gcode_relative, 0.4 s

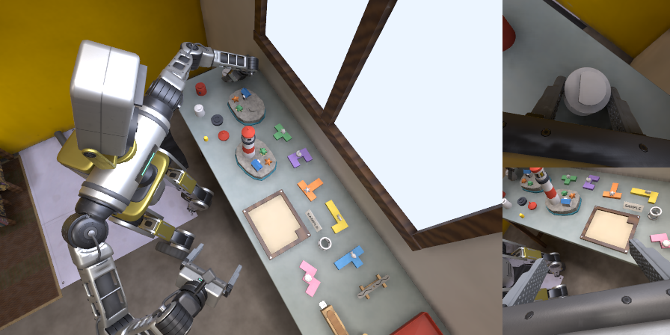R 392 -167 360, 10 73 -67, 99 -14 0, 110. L 52 684 29, -66 16 -73, 23 97 0, 55. Base. Camera 495 -199 1175, -13 36 -92, 94 34 0

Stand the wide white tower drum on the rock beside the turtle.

T2 G91 G1 X1.7 Y-0.2 Z34.3 A0.0 B0.0 C-2.4 S49.0
